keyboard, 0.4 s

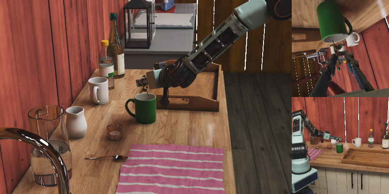R -16 577 1596, -41 38 83, -89 1 -45, 29. Camera 732, -1 37 93, 100 2 0

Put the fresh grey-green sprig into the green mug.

> d1 f28 s1 x1
